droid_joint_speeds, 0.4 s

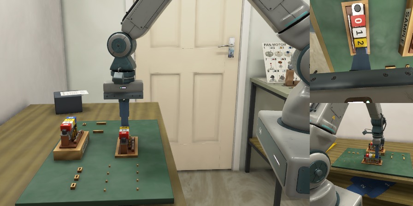R joints 8 36 6 105 -5 39 -102, 563 -36 84, 0 0 -100, 98 21 0, 0. Torso joints 521. Base. Camera 347 778 354, 15 -96 -25, -99 -15 0

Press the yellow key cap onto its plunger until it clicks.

[-0.09, 0.02, 0.00, 0.04, -0.01, -0.06, 0.11, 1.00, 0.001, 0.000, 0.000, 0.000]
